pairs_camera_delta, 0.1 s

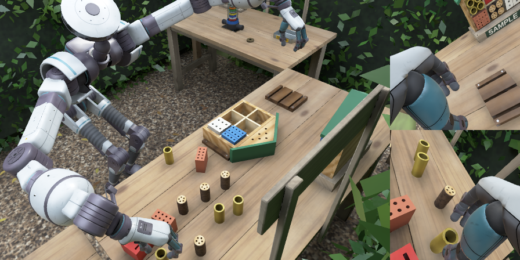R -105 350 872, 7 73 68, 100 -3 -8, 47, tips 21 24 153, 30 92 155, 6 92 155. L 459 -409 1422, 8 73 68, -68 -46 57, 51, tips 21 -23 153, 30 -94 155, 6 -93 154. Camera 940, -7 -73 -68

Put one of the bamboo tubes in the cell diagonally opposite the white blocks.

R: position x=+2 y=+17 z=+15 rotation rx=+0.1 ry=+0.0 rz=+0.0 grip=-1 thumb thumb_x=+0 thumb_y=+1 thumb_z=+0 index index_x=+0 index_y=-1 index_z=+0 middle middle_x=+0 middle_y=-1 middle_z=+0 | L: position x=+0 y=+0 z=+0 thumb thumb_x=+0 thumb_y=+0 thumb_z=+0 index index_x=+0 index_y=+0 index_z=+0 middle middle_x=+0 middle_y=+0 middle_z=+0
